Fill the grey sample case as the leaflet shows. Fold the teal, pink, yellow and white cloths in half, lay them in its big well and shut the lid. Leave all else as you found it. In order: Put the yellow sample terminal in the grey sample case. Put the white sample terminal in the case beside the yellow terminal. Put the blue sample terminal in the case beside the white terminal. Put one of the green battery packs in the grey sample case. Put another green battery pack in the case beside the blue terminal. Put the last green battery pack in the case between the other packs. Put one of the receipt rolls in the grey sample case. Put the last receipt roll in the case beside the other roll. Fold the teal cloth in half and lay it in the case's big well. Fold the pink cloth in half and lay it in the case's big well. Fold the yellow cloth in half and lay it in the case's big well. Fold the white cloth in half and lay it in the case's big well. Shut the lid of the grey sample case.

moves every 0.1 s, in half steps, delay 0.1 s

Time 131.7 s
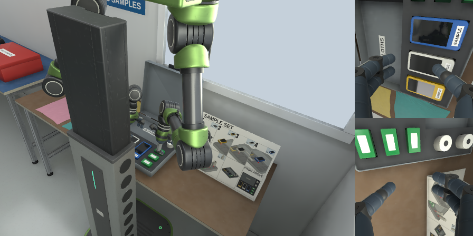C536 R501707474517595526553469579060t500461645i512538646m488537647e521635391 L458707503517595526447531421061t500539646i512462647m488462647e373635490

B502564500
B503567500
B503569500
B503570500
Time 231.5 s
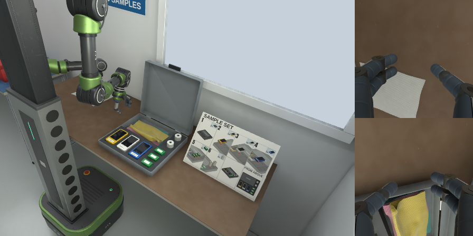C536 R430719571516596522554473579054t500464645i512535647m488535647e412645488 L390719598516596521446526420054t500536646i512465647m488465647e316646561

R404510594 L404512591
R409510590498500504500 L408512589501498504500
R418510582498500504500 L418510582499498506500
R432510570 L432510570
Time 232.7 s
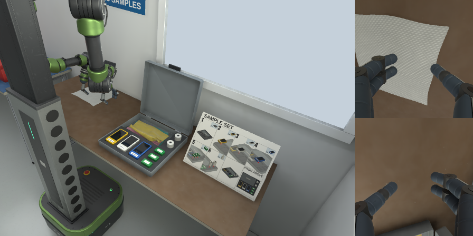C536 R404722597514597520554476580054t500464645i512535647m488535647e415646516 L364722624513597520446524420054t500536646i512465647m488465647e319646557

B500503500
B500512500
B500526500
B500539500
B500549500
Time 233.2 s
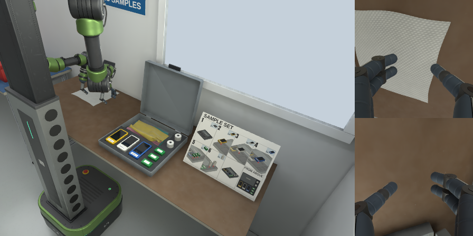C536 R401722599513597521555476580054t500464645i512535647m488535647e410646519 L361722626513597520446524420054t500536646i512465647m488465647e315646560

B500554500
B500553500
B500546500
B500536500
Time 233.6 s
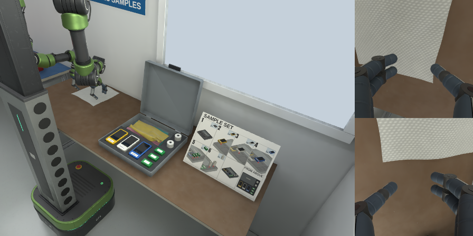C536 R381722613514597520554476580054t500464645i512535647m488535647e392646531 L341722640514597520446524419054t500536646i512465647m488465647e297646572

B500523501
hold
hold
hold
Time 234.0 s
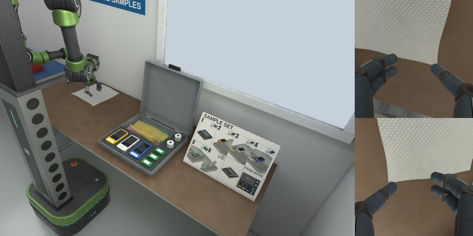C536 R372722619514597520554476580054t500464645i512535647m488535647e383646537 L332722646514597520446524419054t500536646i512465647m488465647e287646578

hold
hold
hold
hold
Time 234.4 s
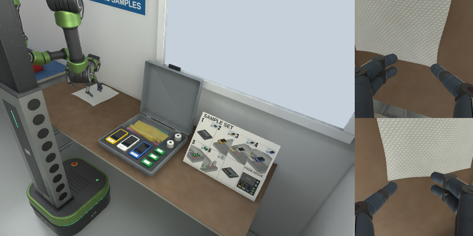C536 R374722618513597520554476580054t500464645i512535647m488535647e384646537 L334722645513597520446524419054t500536646i512465647m488465647e288646578

hold
R502500496
hold
hold
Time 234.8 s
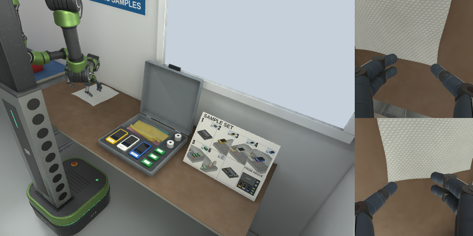C536 R373722618514597520554476580054t500464645i512535647m488535647e384646537 L333722645513597520446524419054t500536646i512465647m488465647e288646578

hold
R500500500t500499500 L500500500
R503504505498500501500 L503504505498500501500
R509508511497500502500i500501500m500501500 L509508513497500502500t500501500i500499500m500499500
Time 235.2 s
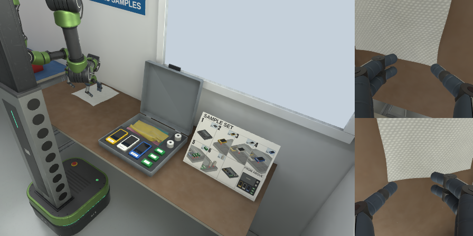C536 R373722618514597520554476580054t500464645i512535647m488535647e384646537 L333722645513597520446524419054t500536646i512465647m488465647e288646578

R518516519493502504500 L516514523493502504500
R523520528492502506500t500499500 L521522532492502506500
R526524531490502507500i500501500 L525526537490502507500
R525526534490502507500 L526528538490502507500
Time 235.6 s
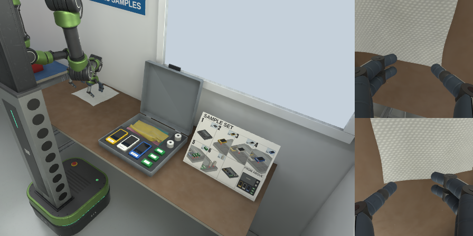C536 R376725621512598517555480581055t500463645i512536646m488536647e384645543 L335725649511598517445520419055t500537646i512465647m488465647e292647584

R525528534490502507500 L525526537490502507500
R524528532490502507500 L523526535490502507500
R524528532490502507500 L525528534491502508500
R521528532491502508500 L525528534489502509500
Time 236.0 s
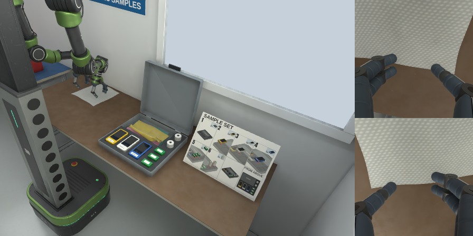C536 R380730627508599510557487581056t500463645i512536646m488536647e385642555 L340730655507599510443513419056t500537646i512465647m488465647e299646595

R523528530489502509500 L525528534488502508500
R522530529489502509500 L524528532490502507500
R518526524492502506500 L518526524492502506500
R513522515493500504500 L513522515493500504500
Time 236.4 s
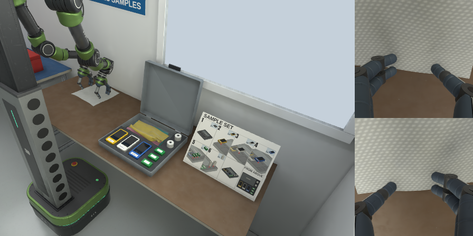C536 R384735633502600504558495581056t500463645i512536646m488536647e388635570 L344735661503600504442505419056t500537646i512465647m488465647e308643608

R506516506 L506518508
R502510499e509434581 L501512502
R500504493e505456550 L499508498
Re502478525 L499504496
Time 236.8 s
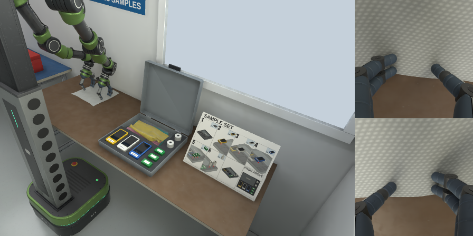C536 R385739635500600501558499581056t500463645i512536646m488536647e390624586 L345739664501600501442501419056t500537646i512465647m488465647e313640615

R500498493m500501500 L501502497
L501502497
Lt500501500m500499500
Lm500499500
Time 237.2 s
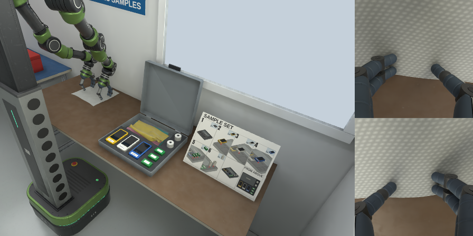C536 R385740635501600501558499581057t500463645i512536646m488537646e390621589 L345739664501600501442501419056t500537646i512465647m488464647e314639616

Li500499499m500499499
Lt500499500i500501500m500501500
Rt500504500i500497500m500497500 Li500501500m500501500
Rt500507499i500494500m500495500 Lt500496500i500504500m500504500
Rt500510498i500493499m500493499 Lt500493499i500506499m500505499
Rt500510498i500492499m500490499 Lt500491499i500507499m500507499
Rt500507499i500493499m500491499 Lt500487497i500510498m500510498
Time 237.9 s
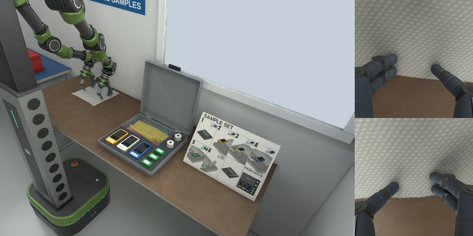C536 R385740635501600501558499581048t500469644i512532646m488535646e390621589 L345740664500600501442501419053t500536645i512467647m488466646e314639616

Lt500486497i500510498m500510498
R499498496t500502501i500497500m500496500 Lt500490498i500508499m500508499
Rt500500501e498506494 Lt500505503i500497502m500498502
Rt500499501i500500501m500498501e500500500 Lt500508503i500494502m500495503
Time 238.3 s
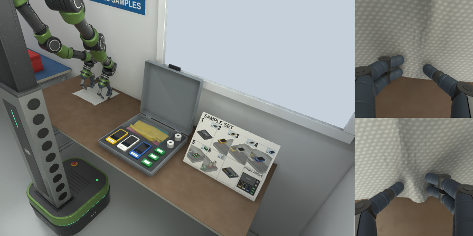C536 R385740635501600501558499581034t500476644i512526645m488528646e390621589 L346740664501600501442501419028t500522642i512477645m488476644e314639616

Rt500497501i500501501m500499501e501492509 Lt500505502i500496501m500496502
R498498494500500500500t500497501 Lt500502501i500497501m500497502
Rt500500501i500499501m500497501 Lm500498501
R499500496t500503500i500498500m500497500 Lt500496499i500503500m500503500
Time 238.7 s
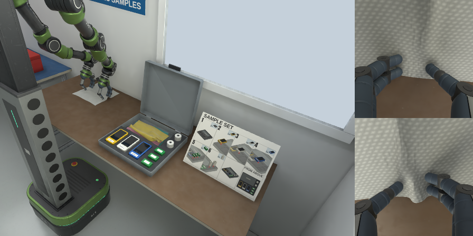C536 R385740635501600501558498581036t500474645i512526646m488528646e390620590 L345740663501600501442501419037t500528645i512473646m488474646e313640616

Rt500509498i500494499m500493499e497518478 L501502497t500490497i500508498m500507498
R498502494502500499500t500516495i500488497m500488497e498520479 L499502498502500499500t500483495i500513497m500512497
R498502494t500519492i500484495m500484495 Lt500481493i500516495m500516495
Rt500515495i500486496m500484496 L497500495t500485494i500513496m500514496
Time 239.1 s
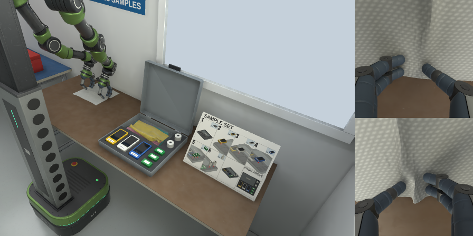C536 R386740636501600502559498581025t500482643i512522646m488525646e390622588 L346740664501600501442501419022t500519643i512480645m488479645e313640616

Ri500491498e501508490 Lt500492498i500509498m500510498
Rt500503501i500496500m500494500 L499498496502500499500t500499501i500503500m500504500
R499498496t500501501m500497500 Lt500514508i500491505m500490505
R499498496502500499500t500500501i500498500m500497500 Lt500513507i500491505m500490505
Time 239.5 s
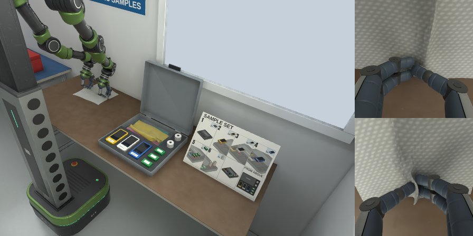C536 R385740635502600502558498581000t500494640i512510643m488512643e390623586 L345740663501600502442502419000t500505639i512493642m488493642e313640615

Rt500500501i500498500m500498500 L502500499502500499500t500509504m500493503
R500500493502500499500 Lt500501501i500500501m500500501
Rt500503499i500496499m500496499 L498502497502500499500t500496499i500504499m500504499
R499500496502500499500t500509496i500492497m500492497 L498504497t500490496i500509497m500509497
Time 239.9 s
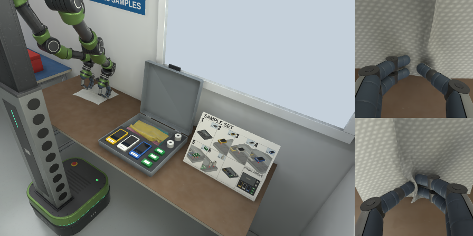C536 R385740635502600503558497581001t500493641i512510644m488512644e389625584 L345740664502600503442503419010t500513644i512486646m488486646e312640614

R499500496502500499500t500511495i500490496m500490496 L498504497502500499500t500484492i500514494m500514494
R499502496t500512494i500488496m500488496 Lt500484492i500514494m500514494
Rt500513494 Li500511496m500511496
R498502494502500499500i500488495m500488496 L501498497502500499500
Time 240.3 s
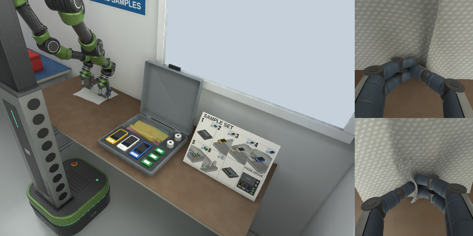C536 R385740635503600503558496581000t500494641i512509644m488511644e389627582 L345741663502600503442504419000t500502639i512495642m488495642e312641614

L501500497t500508507i500497504m500497504
Ri500488495m500488495 Li500497504m500497504
Lt500505505i500499503m500498503
Rt500513493 Lt500501503i500501502m500500502
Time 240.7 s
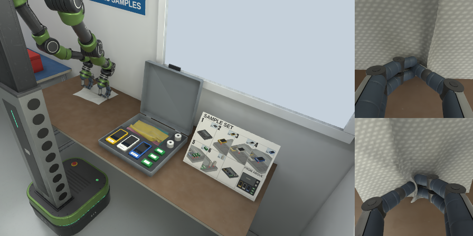C536 R385740635503600504558495581000t500494641i512509644m488511644e389628581 L345740663503600504442505419000t500505643i512496645m488496644e312641613

Lt500499502i500502501m500501501
Li500503501m500502501
Lt500497501m500503501
Lt500496499i500504499m500503499
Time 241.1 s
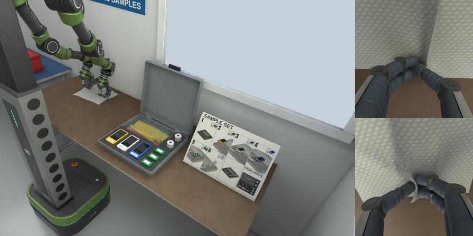C536 R385740635504600504558494581000t500494641i512509644m488511644e389628581 L345740663503600504442505419000t500504645i512497647m488497646e312641613

L499506496t500487493i500511495m500510495
L499500496t500479487i500518490m500517491
L499490496t500478487i500518490m500517491
L499480496t500487492i500512494m500511494
L499474498t500498498i500502498m500502498
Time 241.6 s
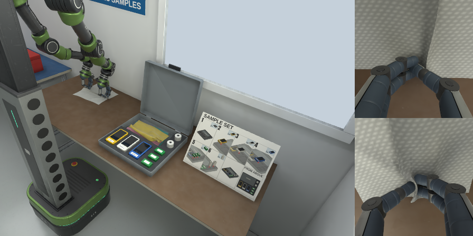C536 R385740635503600504558495581000t500494641i512509644m488510644e389628581 L345739663503600504442505419000t500501643i512499646m488498646e311641613

L501476497t500513501i500489500m500489500
L499480496t500507502i500494500m500495501
Lt500513502i500488501m500488501
L501492494t500506502i500494501m500494501
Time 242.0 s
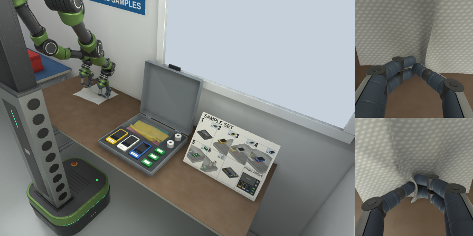C536 R385740635503600504558495581000t500494641i512509644m488510644e389628581 L345736663503600504442505419000t500508644i512493646m488493646e310642610

L501496494499500503500t500511500i500489500m500489500
L501496494t500503500i500496500m500496500
L501498494t500508500i500491500m500491500
L501500494t500503500i500496500m500496500
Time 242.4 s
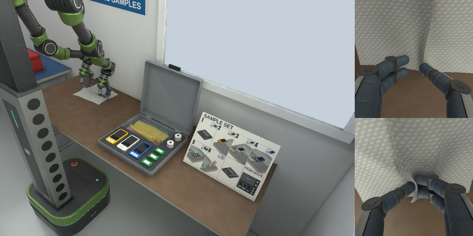C536 R385740635503600504558495581000t500494641i512509644m488510644e389628581 L345735662502600504442504419018t500518645i512483647m488483647e310642610

L501500494t500508500i500492500m500492500
L499500496498500501500t500503500i500497500m500497500
L499502496t500508500i500493500m500493500
L501504497t500504500i500497500m500497500
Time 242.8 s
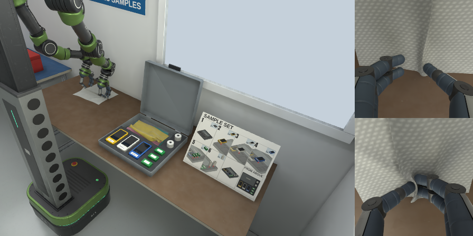C536 R385740635503600504558495581000t500494641i512509644m488510644e389628581 L345735662502600503442504419031t500525646i512476647m488476647e310642609

L501508497t500506500i500494500m500494500
L501508497t500504500
L501512497
L501514497i500498500m500498500
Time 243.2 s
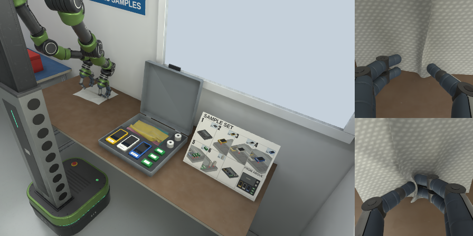C536 R385740635503600504558495581000t500494641i512509644m488510644e389628581 L345736661501600503442503419043t500531646i512471647m488471647e310642610

L499516498
L499514498
L499512498
L502508499
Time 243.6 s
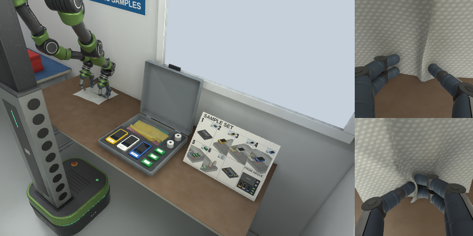C536 R385740635503600504558495581000t500494641i512509644m488510644e389628581 L345739661501600503442503419046t500532646i512469647m488469647e311641612

hold
hold
hold
L498502497t500498500i500502500m500502500
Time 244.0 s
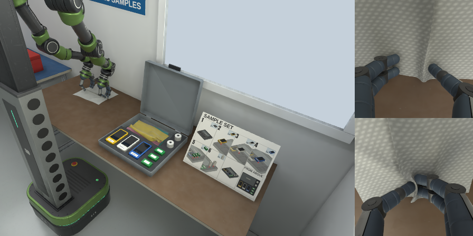C536 R385740635503600504558495581000t500494641i512509644m488510644e389628581 L345739661501600503442503419046t500532646i512469647m488469647e312641613

L497502495t500493499i500505499m500505499
L496502493t500487497i500510498m500510498
L496502493t500480494i500515496m500515496
L497502495t500480493i500516496m500516496
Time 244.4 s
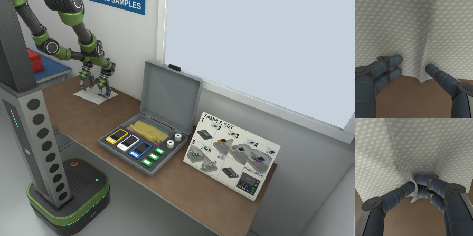C536 R385740635503600504558495581000t500494641i512509644m488510644e389628581 L345740661501600503442503419031t500524644i512476645m488476646e311641612

L496500493t500487496
Lt500510505i500493503m500493503
L497498492502500499500t500512506i500493504m500493504
L497498492t500511505i500493503m500493503
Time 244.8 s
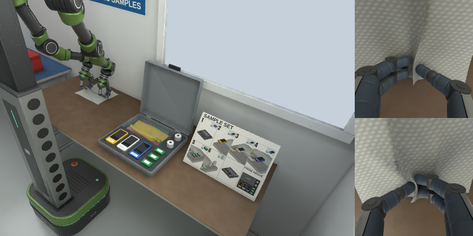C536 R385740635503600504558495581000t500494641i512509644m488510644e389628581 L344740660501600503442503419015t500515642i512483644m488483645e311642611

L494500492t500505502
L494502492t500499501i500502500m500502500
L494502492t500495499i500506499m500506499
Lt500489496i500510497m500511497
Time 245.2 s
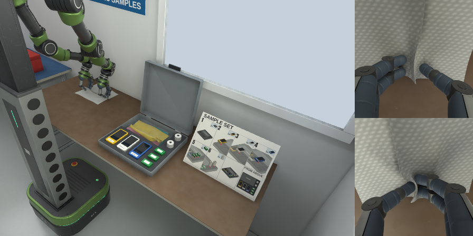C536 R385740635503600504558495581000t500494641i512509644m488510644e389628581 L344740659502600503442504419019t500517644i512481646m488481646e310642610

L496502493t500484493i500515495m500515495
L497502495
L496500493t500490496i500510497m500510497
L497500495502500499500
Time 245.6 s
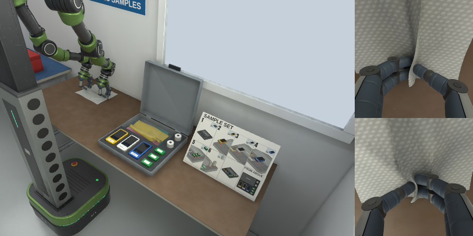C536 R385740635503600504558495581000t500494641i512509644m488510644e389628581 L343740659502600504442504419000t500507640i512490644m488490643e309643609

L497502495t500489496i500511497m500510497
Lt500488494i500512495m500511495
Lt500487494i500513495m500512495
hold
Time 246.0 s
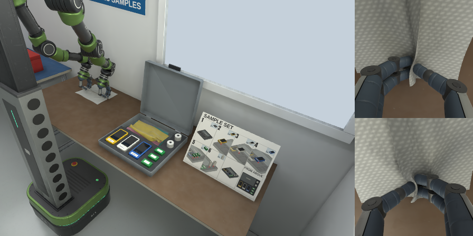C536 R385740635503600504558495581000t500494641i512509644m488510644e389628581 L343740659503600504442505419000t500507641i512489644m488491644e308643608

hold
hold
L498504497
Li500514495
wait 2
R498496494 L498498497500500500500t500486493
R498490494503500501500 L498490497502500499500
R498478494 L498480497
R498468494505498497500 L498468497503498498500i500514494m500513495
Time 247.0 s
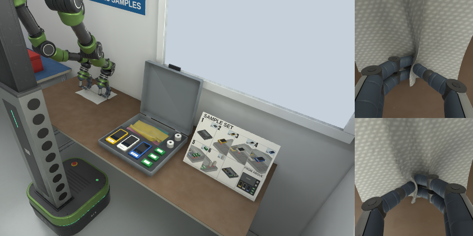C536 R385740635503600505558494581000t500494641i512509644m488509644e389630579 L343739659503600505442506419000t500507641i512490645m488491644e308643607

R497458495507498496500t500514493 L499458496507498496500
R496452493508498494500i500487494 L499452496508498494500
R494446492512498492500 L499448496512498492500
R495442489515498490500m500489495 L499444496515498490500
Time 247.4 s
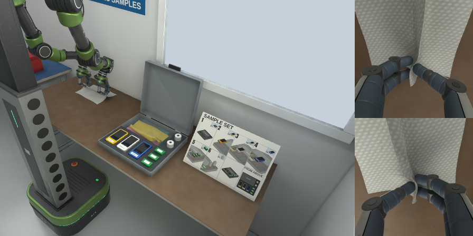C536 R384732634506599509557490581000t500494641i512509645m488509644e387636568 L343732658505599508443510418000t500507641i512490645m488492645e304645602

R496440486517500489500 L497440492517500489500
R497440485518500488500 L499438491518500488500
R498440482518500488500 L499438488518500488500
R498442479517498486500 L503440486518498488500
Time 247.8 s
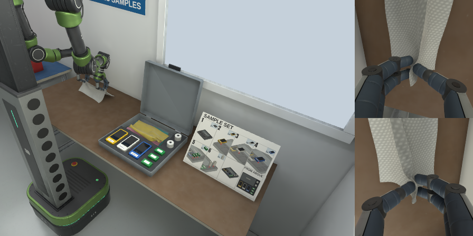C536 R384722633512598518556478580000t500494641i512509645m488509644e386642554 L343722658512598518444522420000t500507641i512490645m488492645e298646593

R500442476517498486500 L505444482517498489500t500486493i500513494
R503444472518498488500 L507446478518500488500i500513494
R509448467518500488500 L510448472517500486500
R513452462518500488500 L514450467517500486500m500513494
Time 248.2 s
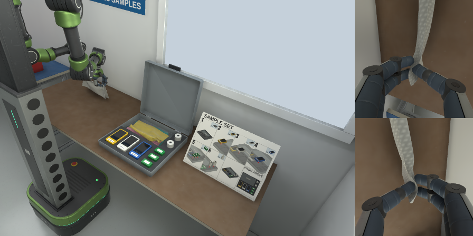C536 R384712629519594529553465578000t500494641i512509645m488509644e385645542 L344712655519594529447534422000t500506641i512492645m488492644e292647585

R518456459517500489500 L519454461517498489500
R520460455515500490500 L523458458515498490500
R527462451513500491500 L528464452513500491500
R534466446511500491500 L533466449512500492500
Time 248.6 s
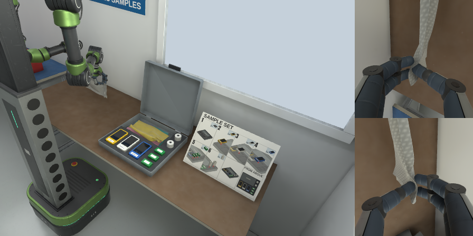C536 R388704622525589538550455574000t500494641i512509645m488509644e385647529 L347704649525589538450545426000t500506641i512492645m488492644e286646577

R539470443509500492500 L538470446510500493500
R541474443 L541472443507500493500
R543476442505500497500 L544478444
R547480444505500497500 L547480444502502496500
